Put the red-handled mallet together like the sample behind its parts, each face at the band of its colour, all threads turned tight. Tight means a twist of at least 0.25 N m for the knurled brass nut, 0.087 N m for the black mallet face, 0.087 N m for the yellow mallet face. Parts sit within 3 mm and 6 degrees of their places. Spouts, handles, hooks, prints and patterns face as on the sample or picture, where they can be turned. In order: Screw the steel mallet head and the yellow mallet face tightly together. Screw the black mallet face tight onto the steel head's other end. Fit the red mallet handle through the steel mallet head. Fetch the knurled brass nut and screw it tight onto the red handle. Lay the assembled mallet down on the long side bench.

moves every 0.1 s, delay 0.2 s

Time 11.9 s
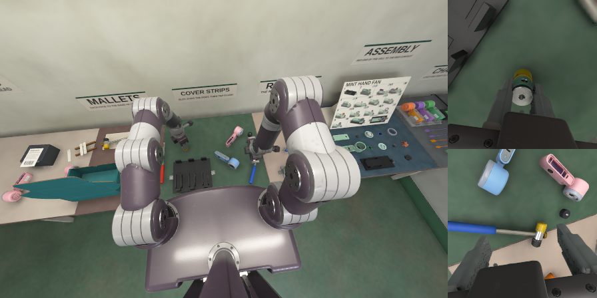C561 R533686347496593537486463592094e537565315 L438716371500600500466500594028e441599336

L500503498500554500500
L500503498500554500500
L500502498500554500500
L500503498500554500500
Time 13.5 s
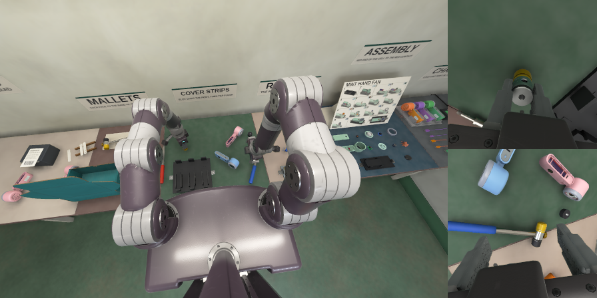C561 R533686347496593537486463592094e537565315 L438716371500600500530500405028e441599335

hold
L500503497500501500500
hold
hold
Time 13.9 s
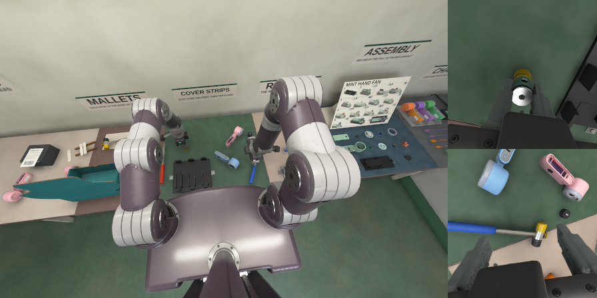C561 R533686347496593537486463592094e537565315 L438717371500600501520501402028e441599335

R496488505506492499460 L500490497
R491475512512483498460 L500476497500500501500
R488466515517477497467 L502460496507498504500
R488463515519474497500 L506454490513497506500
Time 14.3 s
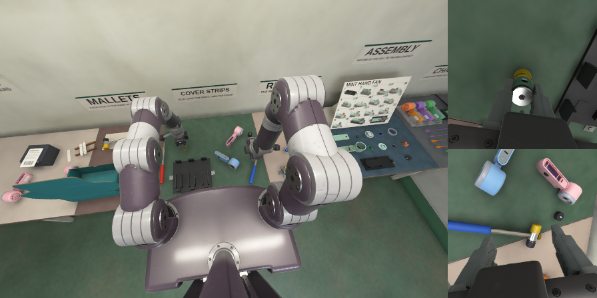C562 R531681349492590544475456586054e537561311 L438712370500600501520501402028e442594334

R489466513518476497500 L512463488516499501500
R490471512517479496500 L517475488517500495500
R489473512517480496500 L519482489517499491500
R487471513520477495500 L524484488518494484500
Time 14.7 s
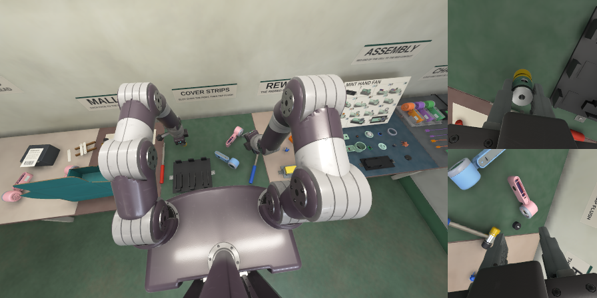C561 R526665357477575563443438553046e539556304 L443696367499596527523526406028e444576327

R486470512522474494500 L529484486517485476500
R486472509523472494500 L526483487510474469500
R486476507523472495500 L522483491502467463500
R484482505521472496500 L519484494496466459500
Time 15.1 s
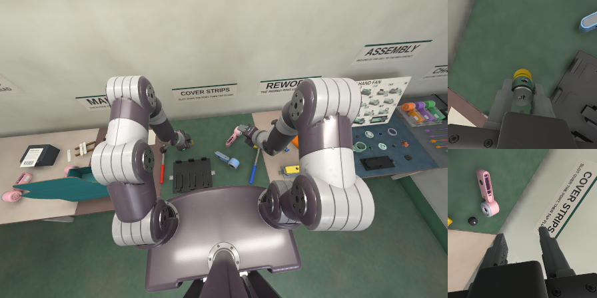C561 R521654361460558571426434512046e543555301 L453690362519586547552532420028e443571324

R482487503520473496500 L517484496492467458500
R482492500519474497500 L515483498489469457500
R482496497517475499500 L515482498486472456500
R483499494516476501500 L515480498483475455500
